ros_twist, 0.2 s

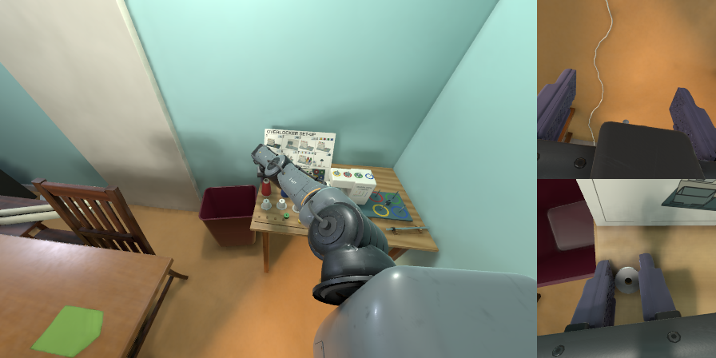R 241 -880 16, 3 -24 -97, -99 -12 0, 26. L 463 -7 9, 0 0 -100, 0 -100 0, 94. Base. Head -86 44. Camera 166 -82 799, 5 -72 -69, -100 -7 0

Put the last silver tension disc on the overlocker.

right_twist: {linear: {x: 0.000, y: 0.000, z: 0.000}, angular: {x: 0.00, y: 0.00, z: 0.00}}
right_gripper: {position: 0.000}
left_twist: {linear: {x: 0.000, y: 0.000, z: 0.000}, angular: {x: 0.00, y: 0.00, z: 0.00}}
left_gripper: {position: 0.094}
cmd_vel: {linear: {x: 0.000, y: 0.000}, angular: {z: 0.00}}
head: {pan: 0.00, tilt: 0.00}
